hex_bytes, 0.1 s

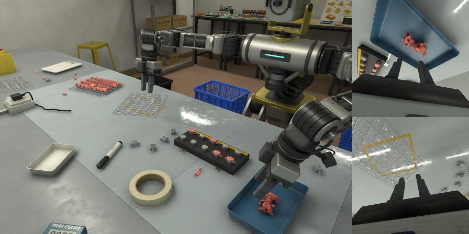R -128 375 936, -12 98 -13, 73 0 -68, 31. L 195 421 424, -29 94 17, -34 7 -94, 42. Base. Camera 486, -1 48 88, 100 2 0

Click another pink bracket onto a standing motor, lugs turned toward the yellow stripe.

800800800800800800B8E8838317C87E97139B49F5800800800
